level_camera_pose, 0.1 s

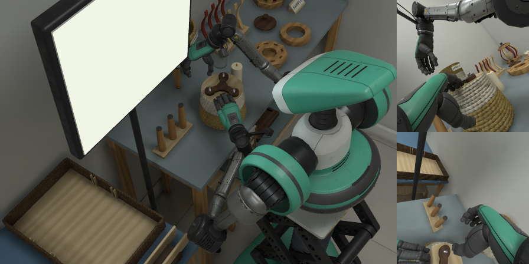R -51 1241 1248, 0 100 0, -100 0 1, 55, tips 15 11 124, 21 80 125, 4 82 125, -12 83 122, -28 86 110. L 54 1392 1205, -17 65 74, 24 75 -61, 79, tips 15 0 124, 21 -94 125, 4 -95 125, -13 -94 122, -28 -95 107. Base. Camera 1506, -3 78 62, 100 4 0
R487810562500600500400500501055t500500500i500500500m500500500r500500500l500500500 L513848551483565574524575439079t500500500i500500500m500500500r500500500l500500500 B500500500

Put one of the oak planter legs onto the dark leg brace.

R478817558500600500400500499050t500503500i500497500m500496500r500496500l500497500 L513849551483567573524574438064t500500501i500503500m500506501r500502500
